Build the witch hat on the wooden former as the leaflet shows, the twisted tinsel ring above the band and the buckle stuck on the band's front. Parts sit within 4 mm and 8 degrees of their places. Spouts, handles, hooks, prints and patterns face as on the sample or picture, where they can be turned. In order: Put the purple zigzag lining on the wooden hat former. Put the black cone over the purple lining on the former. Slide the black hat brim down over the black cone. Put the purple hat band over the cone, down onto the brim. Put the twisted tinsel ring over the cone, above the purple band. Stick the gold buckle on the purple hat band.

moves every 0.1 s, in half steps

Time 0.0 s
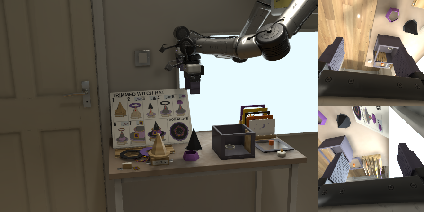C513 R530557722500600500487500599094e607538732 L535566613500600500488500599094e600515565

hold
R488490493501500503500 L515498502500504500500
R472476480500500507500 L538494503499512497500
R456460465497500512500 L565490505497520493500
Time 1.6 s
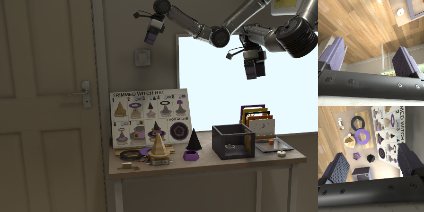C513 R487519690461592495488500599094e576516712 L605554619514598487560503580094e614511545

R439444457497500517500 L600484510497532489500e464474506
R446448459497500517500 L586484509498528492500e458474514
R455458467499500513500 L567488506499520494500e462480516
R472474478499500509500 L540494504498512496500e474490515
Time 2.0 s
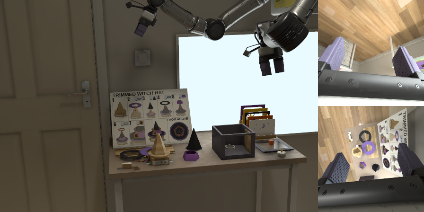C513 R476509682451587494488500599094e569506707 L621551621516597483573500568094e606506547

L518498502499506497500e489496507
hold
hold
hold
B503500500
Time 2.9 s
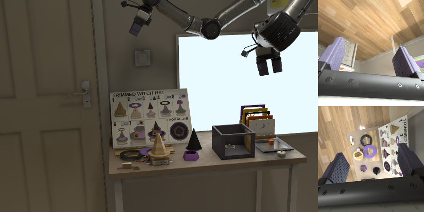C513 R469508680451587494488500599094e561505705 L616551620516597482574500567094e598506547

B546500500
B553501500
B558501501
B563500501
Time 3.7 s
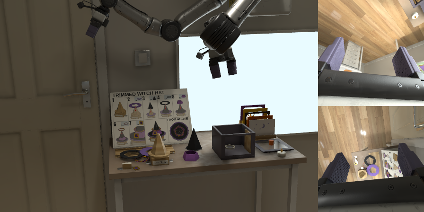C513 R418508673450587494488500599094e511505699 L565551613516597482574500567094e548506540

B569501501
R500500500 B566501500
B562500500
B557500500
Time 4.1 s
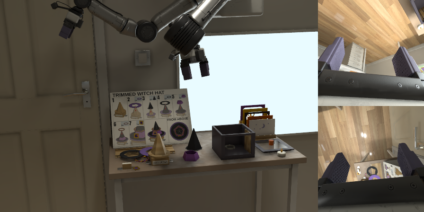C513 R390508669450587494487500599094e482505695 L536551609516597482574500567094e519506536

L500500500 B551500500
B544500500
B536500500
B527500501
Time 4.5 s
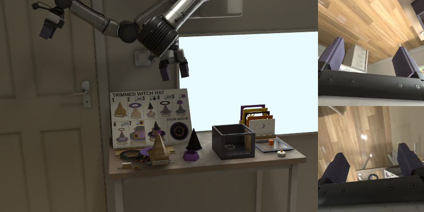C513 R371508667450587493487500599094e463505692 L517551607516597482574500567094e500506534

B517500500
B508500500
hold
hold
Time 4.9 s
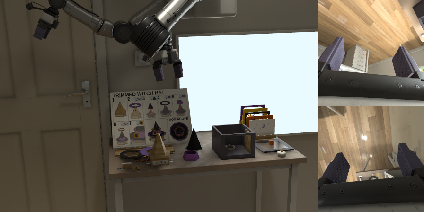C513 R366508666451587493487500599094e458505691 L512551606516597482574500567094e496506533

hold
hold
hold
R500502500 L500502500
R500510500e500510500 L500510500e500510500
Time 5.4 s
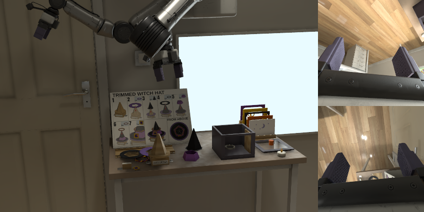C513 R366508666450587493487500599094e458505691 L513551606516597482574500567094e496506533

R500520500e500522500 L500520500e500522500
R500534500e500534500 L500532500e500534500
R500542500e500540500 L500542500e500540500
R500552500e503546499 L500552500e503546499
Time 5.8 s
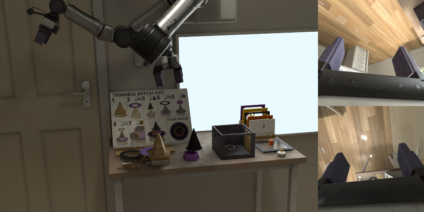C513 R366515666451587493487500599094e459512691 L512558606516597482574500567094e496512533

R500552500e502546501 L500552500e503546499
R500546500e502544501 L500546500e500544500
R500540500e500542500 L500540500e500542500
R500540500e500542500 L500542500e500542500
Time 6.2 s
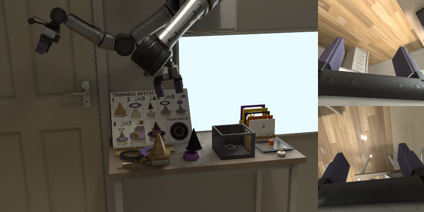C513 R366525666450587493487500599094e459521691 L513568606516597482574500567094e496522533

R500544500e500542500 L500542500e500542500
R500544500e500542500 L500542500e500542500
R500540500e500542500 L500540500e500540500
R500538500e500540500 L500540500e500540500
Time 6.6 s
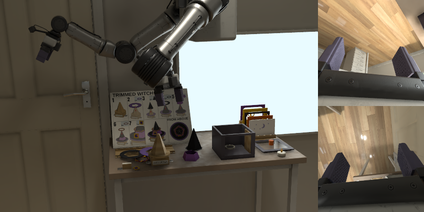C513 R366534666451587493487500599094e459530691 L513577606516597482574500567094e496531533

R500538500e500540500 L500540500e500540500
R500538500e500540500 L500538500e500540500
R500540500e500542500 L500540500e500540500
R500542500e500542500 L500540500e500542500
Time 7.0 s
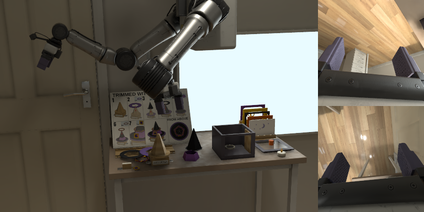C513 R366543666450587493487500599094e459539691 L513586606516597482574500567094e496539533

R500542500e500542500 L500542500e500542500
R500540500e500540500 L500538500e498540499
R500530500e496536500 L500530500e496536500
R500516500e496524500 L500516500e496526500
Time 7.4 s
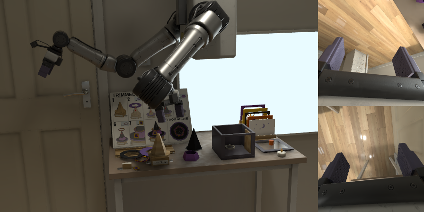C513 R366551666451587493487500599094e459547691 L513594606516597482574500567094e496548533

L500506500
hold
hold
hold
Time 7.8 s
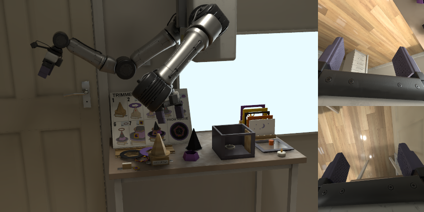C513 R366551666450587493487500599094e458548691 L513594606516597482574500567094e496549533

hold
L497486512502504501460e476488516
L495476530503510502460e452480536
L490500557506518501460e449498563
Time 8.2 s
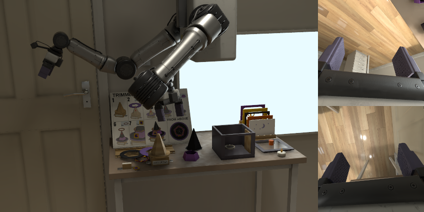C513 R366551666450587493487500599094e458548691 L512592609515597483576500565094e491547537

L486536579506524501500
L488554591508526503460
L487554593510528504466
L486554590510528504500
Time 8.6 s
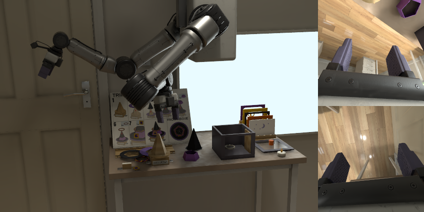C513 R366551666451587494487500599094e458548691 L509601627511598486587498549063e484553554

L486554590508528505500
L486556590508526505500
L485558588510526504500
L487564581508528503500
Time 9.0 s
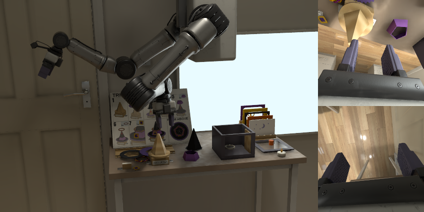C513 R366551666450587494487500599094e458548691 L506613646505599490595498531047e482558572

L488572575508528503500e514526565
L490580565510526504500
L492584554510524504500
L493570541507520504500
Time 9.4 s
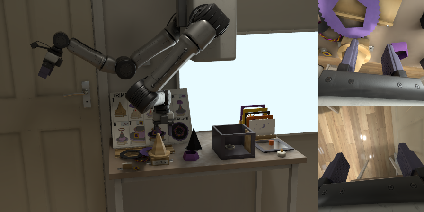C513 R366551666451587494487500599094e458548691 L504630660502600495599499512047e485564585

L495548527505514503500
L499524513
L499510502501502498500
hold
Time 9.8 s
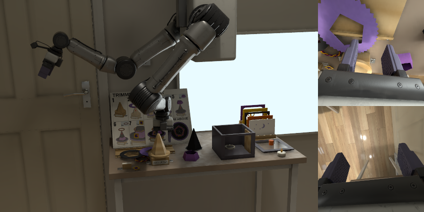C513 R366551666450587493487500599094e458548691 L503636664501600497600500505047e487565589

L498500499500500500500
L500502500
L500522500502498501500
L500542500503498502500
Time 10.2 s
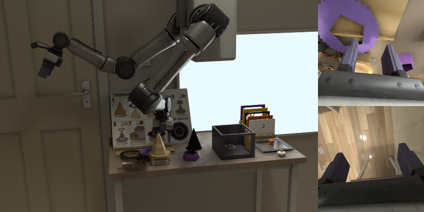C513 R366551666450587493487500599094e458548691 L503638664500600497600500506047e488566589

L500548500502498504500
L500542500
L500532500502500501500
L500520500
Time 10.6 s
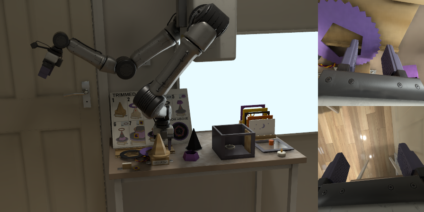C513 R366551666450587494487500599094e458548691 L503647664499600499600501506047e492569590

L498510499
hold
hold
L500500500500500500497
hold
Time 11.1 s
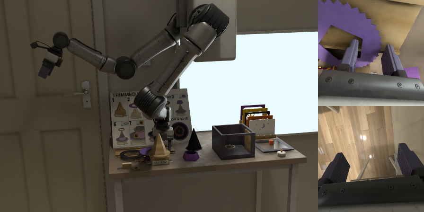C513 R366551666450587493487500599094e458548691 L503648664499600499600501506047e492570590

hold
L500500500500500500497
hold
L500500500500500500497
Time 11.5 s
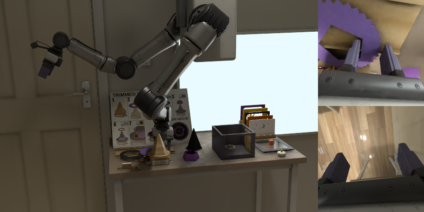C513 R366551666450587493487500599094e458548691 L503648664499600499600501506038e492570590

hold
L500500500500500500497
hold
L500500500500500500497
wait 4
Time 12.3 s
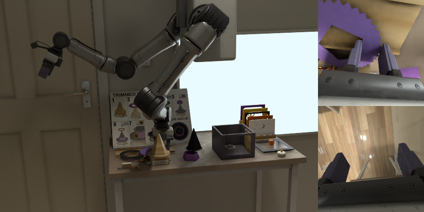C513 R366551666450587493487500599094e458548691 L503648664499600499600501506034e492570590

L497484512e489492510
L493464522e482486514
L494436520e475478506
L499416502e470472491
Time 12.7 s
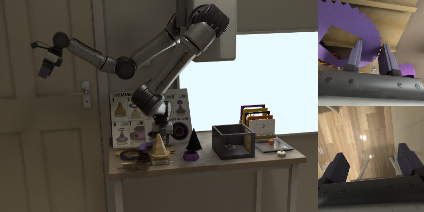C513 R366551666450587494487500599094e458548691 L502641667499600499600501506034e489567592

L502404485499504502500
L507400474501506503500
L511400464501508503500
L514408452500510504500
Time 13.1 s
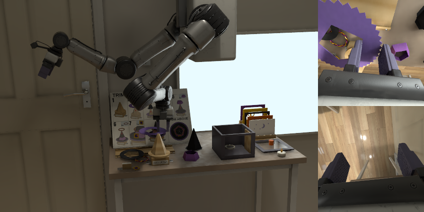C513 R366551666450587493487500599094e458548691 L503620662497600500600503502034e482560585

L520440430500516507500
L527474411501522510500e485474429
L532504400501522510500e497480422
L529522405502520508500
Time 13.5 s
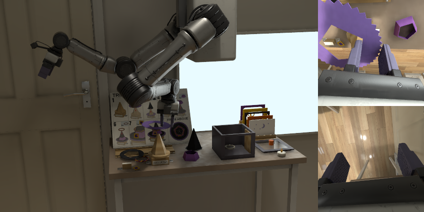C513 R366551666451587493487500599094e458549691 L509612645491600501599510489034e479554572

L522530427501516506500
L516528451500510504500
L509516478499504502500
L503506492
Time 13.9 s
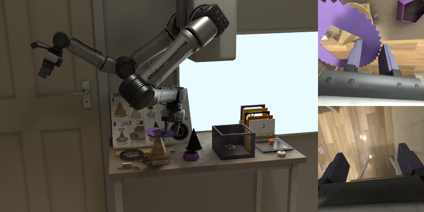C513 R366551666450587493487500599094e458548691 L512618634487599503597513481034e482554562

hold
hold
L499522502
L497546501498500499500
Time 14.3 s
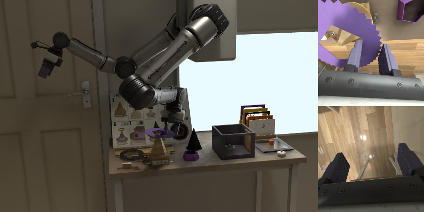C513 R366551666450587493487500599094e458548691 L512619634488599503597513481034e482555562

L497562501
L500566500e514520508
L500556500
L500540500
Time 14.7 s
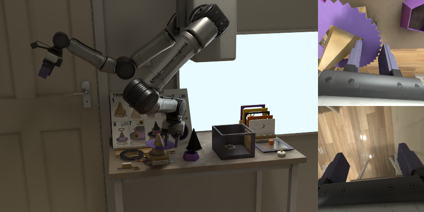C513 R366551666451587494487500599094e458549691 L512632634488599502597512481034e485559563

L500528500e515514498
L500520500500500500505e519516493
L501512498
L504504498
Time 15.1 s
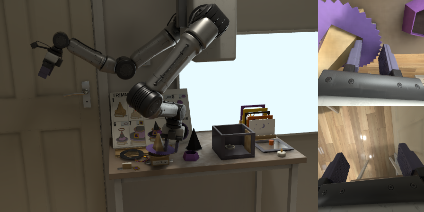C513 R366551666451587493487500599094e458549691 L512637634488599502597512481039e488562562

L502500501
hold
hold
hold
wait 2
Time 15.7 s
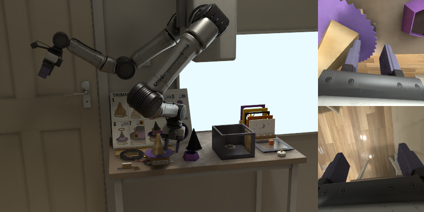C513 R366551666450587493487500599094e458548691 L512637634488599502597512481039e488562563

L506480506500498500516
L514464516501496498500
L533462537500492496500
L551470558499488494500
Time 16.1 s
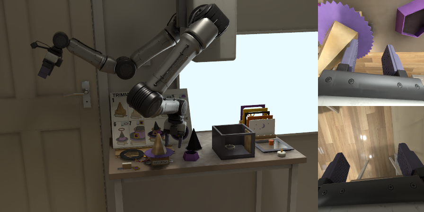C513 R366551666450587493487500599094e458548691 L515631637490599502598511484053e488563565

L561474571500486493500
L562476574500486493500e524536574
L560476570500486493500
L561476571500486493500
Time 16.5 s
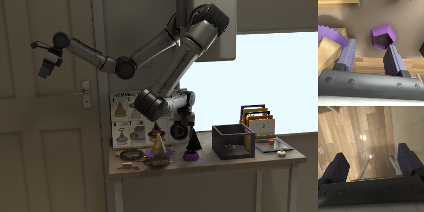C513 R366551666450587493487500599094e458548691 L528626653494600501600506494055e494571580

L563476570500486493500
L557478567500488493500
L544482554499490494500
L532488536499492497500
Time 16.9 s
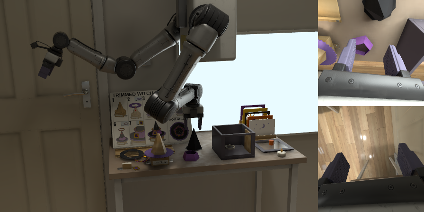C513 R366551666451587494487500599094e458548691 L540621666499600500600501503055e502577594

L515494517
L504498505
hold
hold
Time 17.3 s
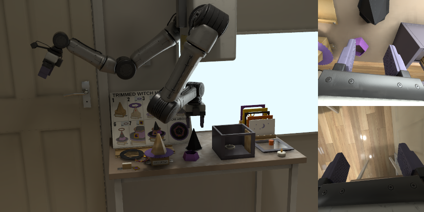C513 R366551666450587493487500599094e458548691 L542621669500600500600500505055e504577597

L499510516
L499522532501498498500
L498532541501496498500e510500532
L498536537
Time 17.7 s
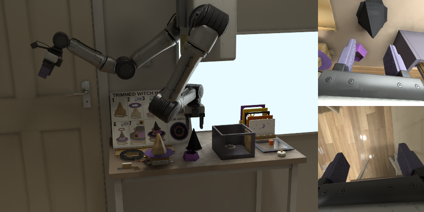C513 R366551666450587494487500599094e458548691 L542625674500600500600500506055e506578601

L498542522
L499544509
L501540503
L500534500
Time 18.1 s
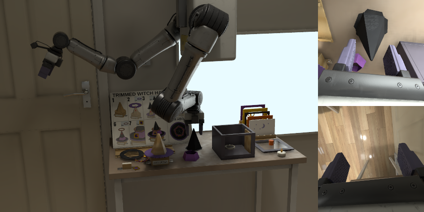C513 R366551666451587493487500599094e458548691 L542634677500600500600500507055e508579603

L500526500
L500518500
L500508500
hold
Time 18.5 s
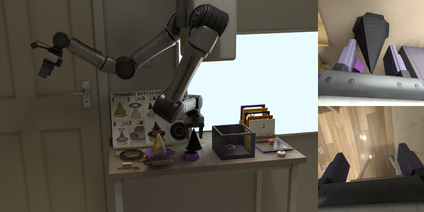C513 R366551666450587493487500599094e458548691 L542638677500600500600500507055e509579603

hold
L500500500500500500497
hold
hold
L500500500500500500497
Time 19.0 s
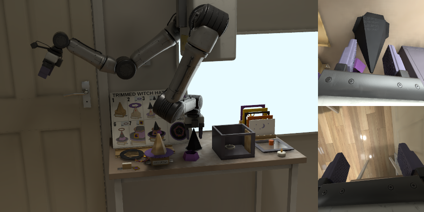C513 R366551666450587493487500599094e458548691 L542638677500600500600500507052e509579603

hold
L500500500500500500497
hold
L500500500500500500497
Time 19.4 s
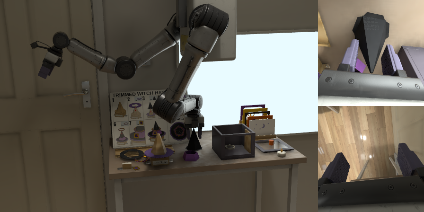C513 R366551666450587493487500599094e458548691 L542638677500600500600500507046e509579603

hold
L500500500500500500497
hold
L500500500500500500497
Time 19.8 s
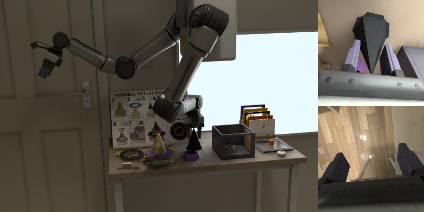C513 R366551666450587493487500599094e458548691 L542638677500600500600500507040e509579603

hold
L500500500500500500497
hold
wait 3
L499478497
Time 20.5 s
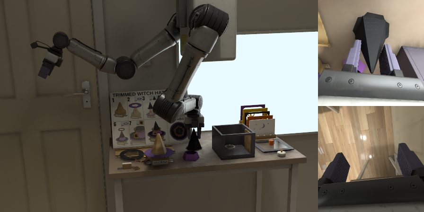C513 R366551666450587493487500599094e458548691 L542637677500600500600500507038e509579603

L493456493500502500500
L474442477500510500500
L457438459500516500500e440472467
L444438446498522499500
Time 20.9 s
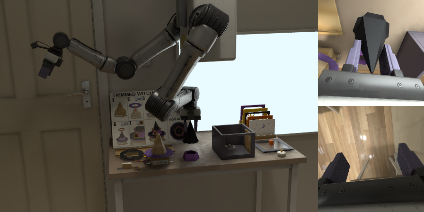C513 R366551666450587493487500599094e458548691 L535625671500600500600500498038e502576599

L437440442498524499500
L437442439500524500500
L437442439499524502500
L437442439499526502500
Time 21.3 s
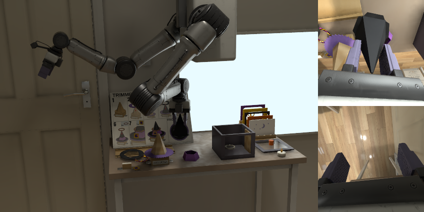C513 R366551666450587493487500599094e458549691 L522612658500600500598500480038e488566587

L436442441500526500500
L435442438498524499500
L435448438498524499500
L434470435500524500500
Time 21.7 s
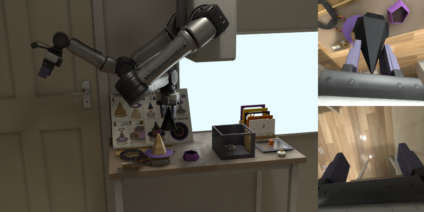C513 R366551666450587493487500599094e458549691 L508601645501600500593499462038e477553572

L434494435500524500500
L446510447499518502500
L461516464500512500500
L480512483500506500500
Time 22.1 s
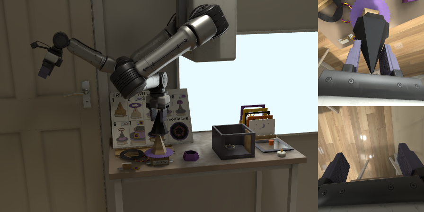C513 R366551666450587493487500599094e458549691 L498602635501600500588500452038e475543559

hold
hold
hold
hold
hold
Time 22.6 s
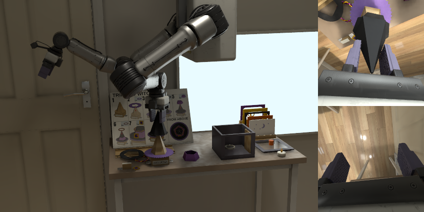C513 R366551666450587493487500599094e458548691 L498603635500600500587500452038e475543558

L500520500
L500542500
L500556500500498500500
L498562499e513522506
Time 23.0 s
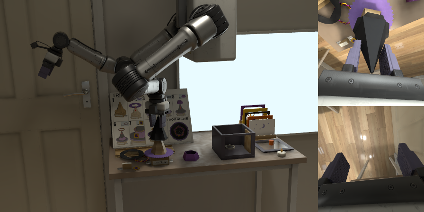C513 R366551666451587493487500599094e458548691 L498610635500600500588500452038e477546558

L498562499
L500558500
L502544501
L500530500
